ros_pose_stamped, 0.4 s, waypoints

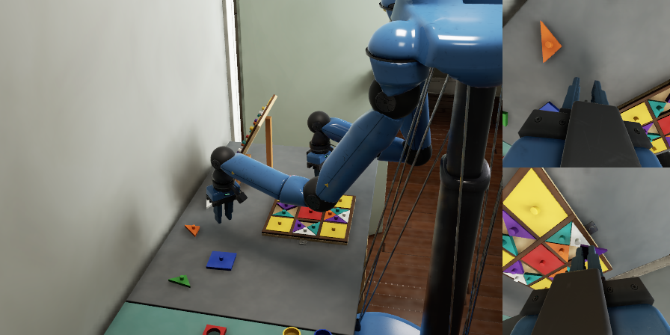R 304 -214 864, -6 2 -100, -39 -92 1, 10. L 576 41 858, 10 -11 -99, -71 -71 0, 25. Base. Camera 60 1460 1858, 25 -84 -48, -97 -26 -4
right_pose: {position: {x: 0.3039, y: -0.2142, z: 0.8637}, orientation: {x: -0.980, y: 0.198, z: 0.030, w: 0.003}}
right_gripper: {position: 0.0102}
left_pose: {position: {x: 0.5764, y: 0.0414, z: 0.8580}, orientation: {x: 0.921, y: -0.382, z: 0.068, w: 0.029}}
left_gripper: {position: 0.0254}
base: {forward: 0.0000, left: 0.0000, turn_left: 0.000}

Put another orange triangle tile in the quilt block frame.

right_pose: {position: {x: 0.3011, y: -0.1833, z: 0.8504}, orientation: {x: -0.982, y: 0.185, z: 0.035, w: 0.000}}
right_gripper: {position: 0.0000}
left_pose: {position: {x: 0.6630, y: 0.0562, z: 0.8566}, orientation: {x: 0.833, y: -0.545, z: 0.083, w: 0.053}}
base: {forward: 0.0000, left: -0.0001, turn_left: 0.000}
